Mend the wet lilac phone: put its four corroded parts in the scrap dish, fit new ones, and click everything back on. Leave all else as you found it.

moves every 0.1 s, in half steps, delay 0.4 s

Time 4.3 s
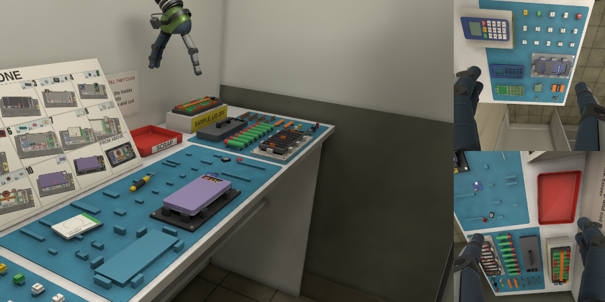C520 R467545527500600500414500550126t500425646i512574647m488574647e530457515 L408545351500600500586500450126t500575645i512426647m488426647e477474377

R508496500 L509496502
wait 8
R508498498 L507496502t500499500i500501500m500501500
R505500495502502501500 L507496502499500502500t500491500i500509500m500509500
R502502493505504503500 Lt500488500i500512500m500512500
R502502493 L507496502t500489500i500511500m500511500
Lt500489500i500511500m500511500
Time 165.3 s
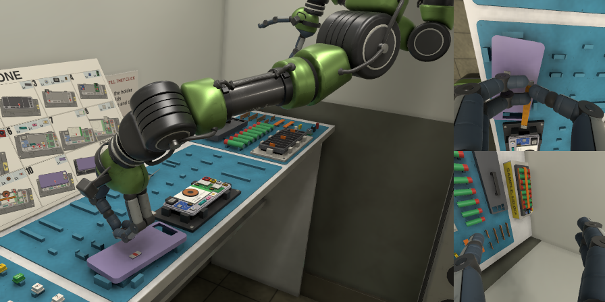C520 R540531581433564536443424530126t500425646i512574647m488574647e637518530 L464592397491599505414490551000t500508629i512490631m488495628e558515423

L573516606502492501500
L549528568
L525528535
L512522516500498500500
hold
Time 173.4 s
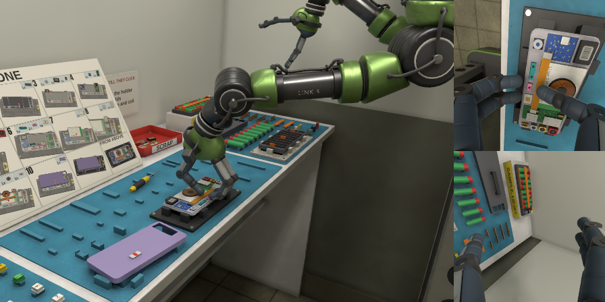C520 R540531581433564536443423530126t500425646i512574647m488574647e636519530 L496598441511599495410512542017t500517629i512483630m488483630e589518434

L503512497t500502501
L503504497t500496497i500502499m500502499
L504496499t500492496i500503499m500503499
L504488499t500491496i500504499m500504499
L499476496t500494497i500503499m500503499
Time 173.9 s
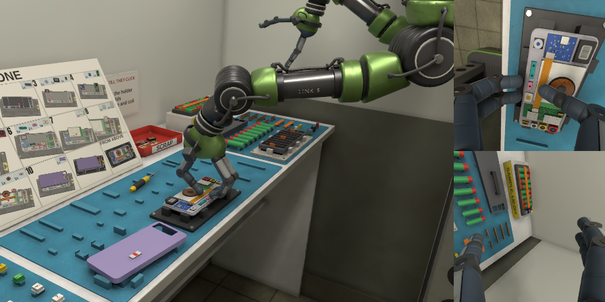C520 R540531582433564536443423530126t500425646i512574647m488574647e637518530 L497597441511599494410512542020t500520632i512483630m488483630e589518434

L497462488502502500500t500502501i500500501m500500501
L489456470503504503500
L469462431506508509500
L449474391510510514500t500501501
L433486360511514518500
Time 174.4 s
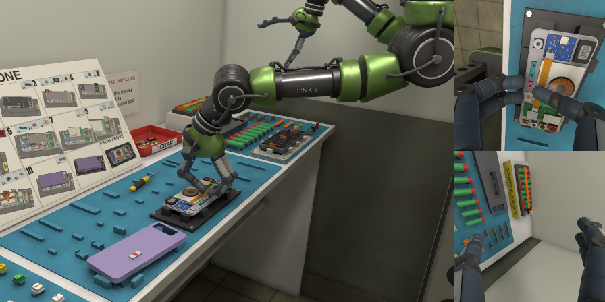C520 R540531581433564536443424530126t500425646i512574647m488574647e636519530 L496596441512599494410514542008t500512627i512486629m488487629e590518434

L425494343511514520500
L423498335511516522500
L423500333511516522500
L426502337510516522500
L434506353509514520500
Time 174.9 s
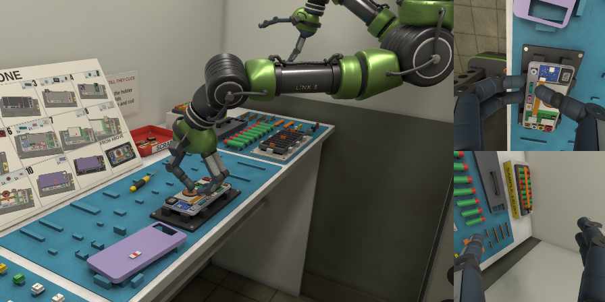C520 R540531582433564536443424530126t500425646i512574647m488574647e636518530 L490590428507600498412507547012t500515629i512486630m488486630e586518435

L451518392506510515500
L471526433502506510500
L488526468501504506500
L497516486
L499508496
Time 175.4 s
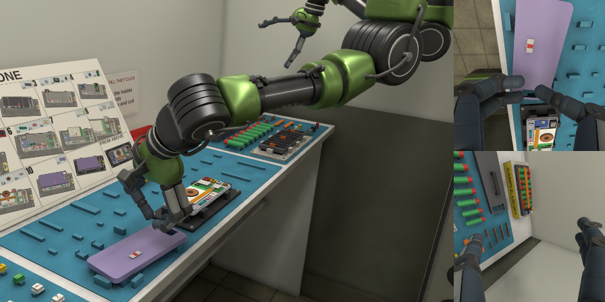C520 R540531581433564536443424530126t500425646i512574647m488574647e637518530 L475591397493600506417491555012t500515629i512486630m488486630e566517426

hold
L502500500
hold
hold
hold
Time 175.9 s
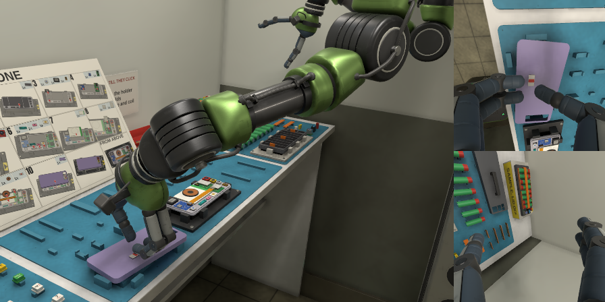C520 R540531581433564536443424530126t500425646i512574647m488574647e637518530 L471595389489599508420486558012t500515629i512486630m488486630e559515419

hold
hold
L505498503
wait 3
L499512504498498500500
L498526507498496500500
L496534507
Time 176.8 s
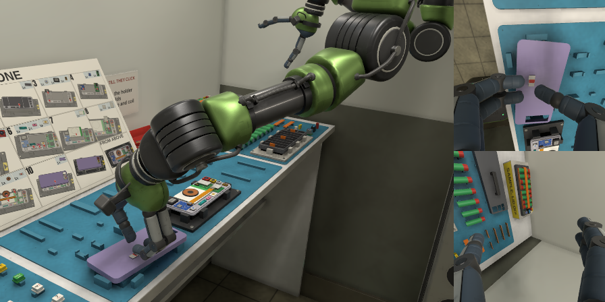C520 R540531581433564536443424530126t500425646i512574647m488574647e637518530 L471595389489599508420486558012t500515629i512486630m488486630e559515420

L498532507
L499520504
L500510502500498502500
hold
hold
